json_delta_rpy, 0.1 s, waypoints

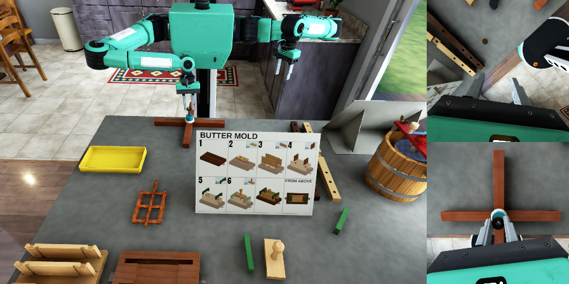R 427 -51 111, 25 3 -97, 15 -99 1, 25. L 399 378 282, 0 0 -100, -82 -57 -1, 54. Base. Camera 1465 60 787, -76 1 -65, -1 100 2

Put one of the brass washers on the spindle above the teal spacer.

{"right": {"position": {"x": -0.8, "y": -0.2, "z": -2.7}, "rotation": {"roll": 0.0, "pitch": 0.5, "yaw": -0.3}, "grip": 0.00}, "left": {"position": {"x": 0.3, "y": 0.8, "z": -0.1}, "rotation": {"roll": -0.7, "pitch": -0.1, "yaw": 0.2}}, "base": {"forward": -0.3, "left": -0.3, "turn_left": 0.0}}
